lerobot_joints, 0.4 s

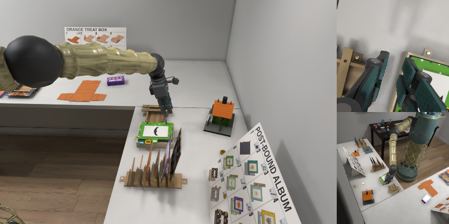R joints 94 16 48 47 110 61 70, 1032 -248 959, 14 -17 -98, -67 -74 3, 24. Torso joints 815. Base. Camera 525 -903 1603, 48 61 -63, 78 -63 -1
{"j1.pos": 94.2, "j2.pos": 16.5, "j3.pos": 47.8, "j4.pos": 47.3, "j5.pos": 109.6, "j6.pos": 60.9, "j7.pos": 69.7, "grip.pos": 22, "t1.pos": 815.1, "forward.pos": 0.0, "left.pos": 0.0, "turn_left.pos": 0.0}

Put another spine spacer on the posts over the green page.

{"j1.pos": 94.4, "j2.pos": 7.2, "j3.pos": 39.8, "j4.pos": 50.2, "j5.pos": 97.4, "j6.pos": 53.1, "j7.pos": 89.5, "grip.pos": 22, "t1.pos": 815.1, "forward.pos": 0.0, "left.pos": 0.0, "turn_left.pos": -0.1}
